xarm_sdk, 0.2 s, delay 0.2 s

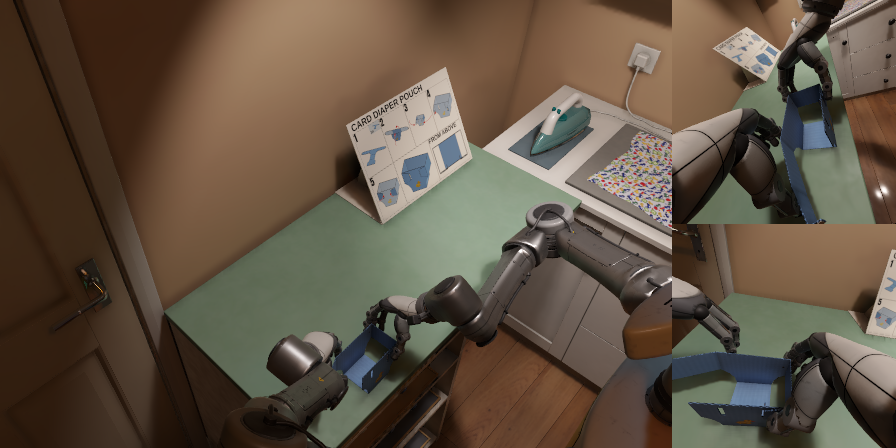R 552 7 76, 2 40 -91, 97 -25 -8, 71, tips 11 7 134, 26 95 135, 8 94 135, -11 89 132. L 578 151 79, -7 -4 -100, -51 86 0, 88, tips 10 1 134, 25 -103 135, 6 -102 135, -11 -103 131. Base. Camera 102 609 1190, 50 -50 -71, -71 -70 0
right.set_servo_cartesian([552.0, 7.0, 75.6, -174.7, -23.3, 73.6])
right.set_gripper_position(584)
right.move_thumb(11.4, 7.0, 134.1)
right.move_index(26.2, 95.1, 135.2)
right.move_middle(7.5, 94.0, 135.4)
right.move_ring(-11.2, 89.3, 131.6)
left.set_servo_cartesian([578.1, 151.0, 79.2, 180.0, -4.3, -149.5])
left.set_gripper_position(717)
left.move_thumb(10.1, 1.1, 134.0)
left.move_index(24.9, -102.8, 135.1)
left.move_middle(6.4, -102.3, 135.2)
left.move_ring(-11.2, -103.4, 131.0)
base.move(0.0, 0.0, 0.0)

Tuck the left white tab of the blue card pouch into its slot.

right.set_servo_cartesian([551.9, 8.9, 75.7, -174.8, -23.2, 73.6])
right.set_gripper_position(463)
right.move_thumb(7.5, 14.9, 133.6)
right.move_index(24.6, 89.5, 135.5)
right.move_middle(7.8, 93.1, 135.4)
left.set_servo_cartesian([563.3, 146.5, 78.1, 179.8, -7.6, -132.6])
left.set_gripper_position(718)
left.move_thumb(10.5, 1.7, 134.0)
left.move_index(24.9, -103.0, 135.1)
left.move_middle(6.4, -102.5, 135.2)
left.move_ring(-11.1, -103.6, 131.0)
base.move(0.1, -0.1, 0.0)
